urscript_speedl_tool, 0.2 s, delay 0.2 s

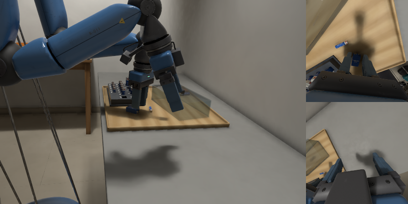R 71 183 591, 41 91 8, -7 12 -99, 94. L -32 296 844, -6 100 3, -48 0 -88, 34. Base. Camera 1121, 2 32 95, 100 -7 0

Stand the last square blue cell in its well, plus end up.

speedl(in_tool([0.000, 0.000, 0.000, 0.00, 0.00, 0.00]), a=5) # right
rq_move(0) # right
speedl(in_tool([0.006, -0.002, 0.040, 0.00, 0.00, 0.00]), a=5) # left
rq_move(163) # left
set_base([0.000, 0.000, 0.00])
